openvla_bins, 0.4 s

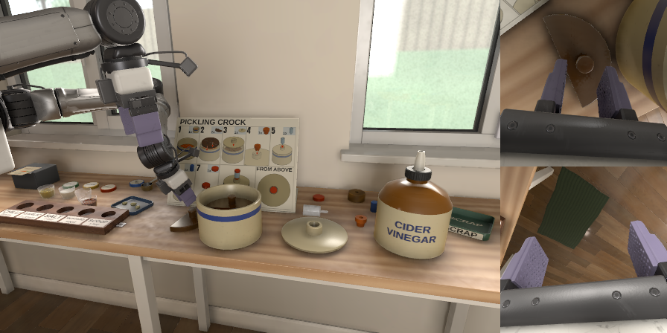R -187 -61 526, 11 92 38, 53 27 -81, 94. L -191 92 918, 37 76 54, 61 24 -75, 37. Base. Camera 466, -3 -94 -33

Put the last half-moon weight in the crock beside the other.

128 128 128 128 128 128 255 132 126 129 129 129 127 147 128 128 128
